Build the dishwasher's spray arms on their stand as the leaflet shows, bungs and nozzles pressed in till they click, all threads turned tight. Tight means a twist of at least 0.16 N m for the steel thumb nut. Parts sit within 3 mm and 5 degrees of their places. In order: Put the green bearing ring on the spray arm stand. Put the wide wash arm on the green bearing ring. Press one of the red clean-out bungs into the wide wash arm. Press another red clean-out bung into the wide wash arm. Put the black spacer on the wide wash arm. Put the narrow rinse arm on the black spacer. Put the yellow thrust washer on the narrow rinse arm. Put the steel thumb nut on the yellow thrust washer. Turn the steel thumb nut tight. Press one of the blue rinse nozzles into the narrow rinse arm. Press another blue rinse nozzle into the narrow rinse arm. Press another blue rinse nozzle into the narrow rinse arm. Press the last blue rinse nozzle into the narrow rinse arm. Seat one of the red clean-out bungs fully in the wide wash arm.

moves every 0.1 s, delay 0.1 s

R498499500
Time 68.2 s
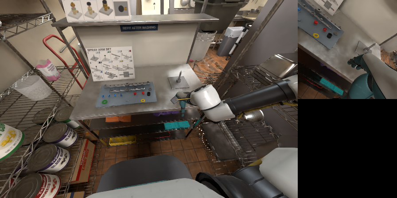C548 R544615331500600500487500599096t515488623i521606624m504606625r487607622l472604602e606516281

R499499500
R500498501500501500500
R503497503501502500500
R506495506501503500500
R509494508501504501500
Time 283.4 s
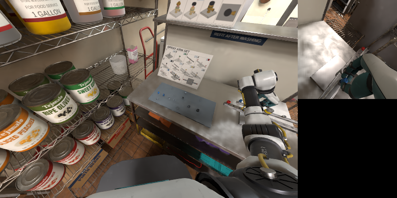C548 R672625344505600504595496470006t515535624i523557625m506556625r490543556l478542551e604592280

R495502501496500494500
R496504500
R497505500499500498500
R498506500
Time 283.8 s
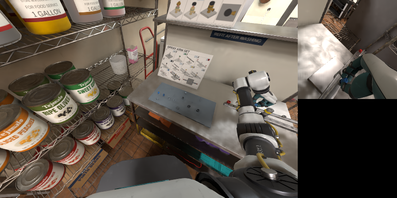C548 R671625344512599499595488470006t515535624i523557625m506556625r490543556l478542551e601594282

R498508500
R497509500
R497509500
R497509501
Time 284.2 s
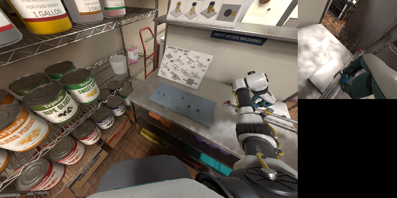C548 R672626344513599500595487470006t515535624i523557625m506556625r490543556l478542551e601595283

R497507501
hold
hold
hold
R498503500501500504500
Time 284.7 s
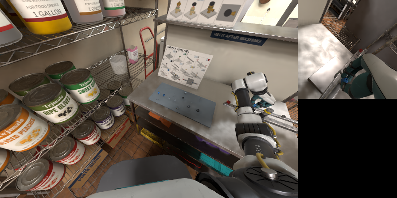C548 R672627345513599499595487470006t515536624i523557625m506556625r490543556l478542551e601595283

R499498499503500506500
R499494498504498506500
R499491497503497504500
R499491497
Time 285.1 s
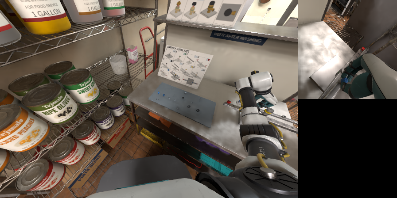C548 R671626344507600503596495471006t516535624i523557625m506556625r490543556l478542551e603594280

R498493498501499501500
hold
hold
R498498500500500500500
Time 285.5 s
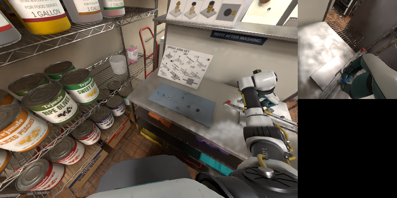C548 R671625343505600504596496472006t515536624i523557626m506556625r490543556l478542551e605593278

hold
hold
R498497499t500515495m499493497
Rt500508497i499495498m500496498
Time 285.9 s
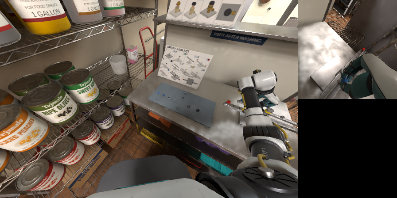C548 R671625343505600504596496472006t515535624i523557626m506556625r490543556l478542551e605593278

R498499499t501500500i501500500m501500500
R498500499t501498500i500502500m500502500
R498500499t500496500i499504500m500504500
R498492499t499492500i499509500m500510500r500499502l500499501
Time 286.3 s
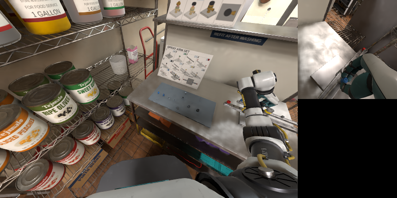C548 R671625343505600504596496472010t516533624i524560626m506558625r490543556l478542551e605593278

R498480499i500509499m500511500r500498506l501497503
R491470501500497500500t500496500i500505500m500506500r500499504l501498505
R477467506499491500500i500501500m500501500r500497504
R463477512499486500500i500499500r500498504l500500502
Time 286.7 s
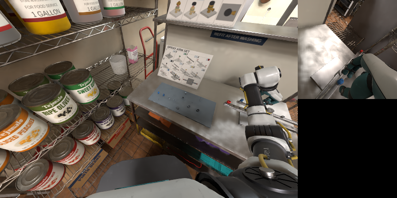C548 R667616345505600504597496478026t515527624i523568626m506568625r490541561l479539555e606592278

R455493515499483500500r500499504l500500503
R451506517499482500500
R450511517499481500500
R450511518500481501500r500500501l501500502
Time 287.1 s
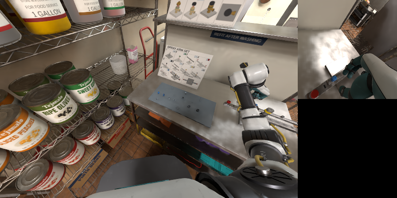C548 R651615351505600504600495499025t515527624i523567625m506567625r490540565l478539558e605596276

R451511518500481501500
R451511518499481501500
R450511517499481500500
R450511517499481500500
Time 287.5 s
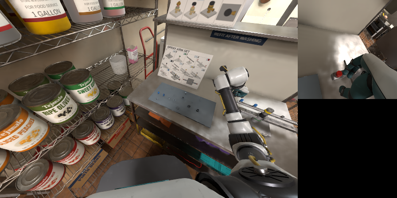C548 R630621358503600504596496526025t515527624i523567625m506567625r490540566l479539560e597605276

R450511517500481500500
R450511518500481501500
R451511518499481501500
R451511517499482500500
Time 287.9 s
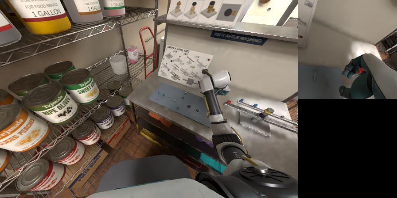C548 R608627367502600503584497554025t515527624i523567625m506567625r490540566l479539560e581615279

R451511517500482500500
R450511517500481500500
R451510517500481500500
R450510517499481500500
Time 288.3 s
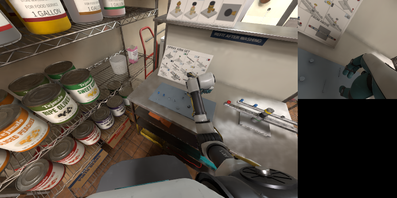C548 R590631373501600502569497572025t515527624i523567625m506567625r490540566l479539560e569618281

R451510517499481500500
R450512518500481501500
R451511517500481501500
R451511516500482500500
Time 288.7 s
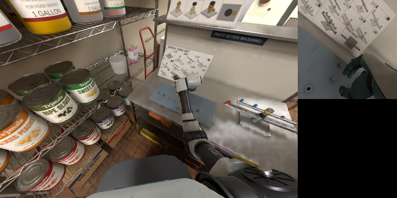C549 R568637381500600501544499590025t515527624i523567625m506567625r490540566l479539560e552620285

R450510517500481500500
R451510517500481500500
R451511517499481500500
R455510515499483501500
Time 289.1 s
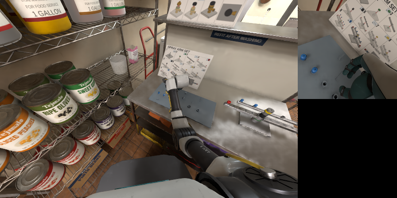C549 R550641388500600501521499598025t515527624i523567625m506567625r490540566l479539560e543618287

R463507512500486501500
R476504507501491500500
R489500503
hold
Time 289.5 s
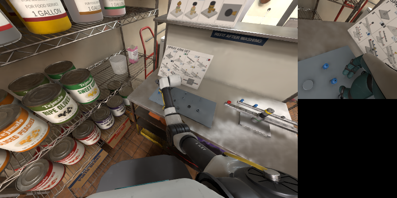C549 R537645392500600500504500600025t515527624i523567625m506567625r490540566l479539560e535615291

hold
hold
R494508499
R489517499
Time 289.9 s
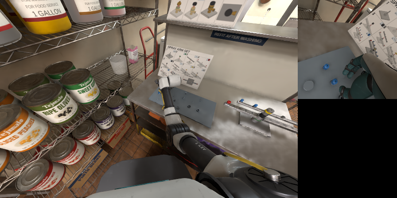C549 R537645393500600501504499600025t515527624i523567625m506567625r490540566l479539560e535615291

R490520498499500500500
R495516499
R498509499
hold
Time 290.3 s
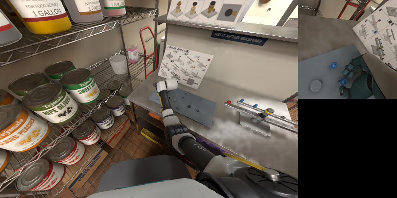C549 R534653392500600499504501600025t515527624i523567625m506567625r490540566l479539560e534615290

hold
R499498499
hold
Rt500504500i500496500m500495500
hold
Rt500504500i500495500m500495500
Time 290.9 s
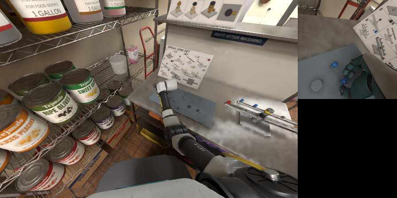C549 R534653392500600500504500600019t515529624i523564625m506563625r490540566l479539560e534615289

Rt500504500i500495500m500495500
Ri500495500m500495500
Rt500504500i500495500m500495500
Rt500504500i500495500m500495500
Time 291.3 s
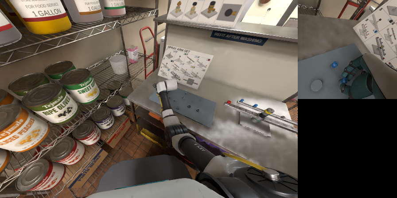C549 R534653392500600500504500600011t515533624i523559625m507558625r490540566l479539560e534615289

Rt500499500i500499500m500494500
Rt500504499i500498499m500498499
Rt501512496i499495498m499497497r500501498l500500498
Rt501515496i499495498m499497497r500500497
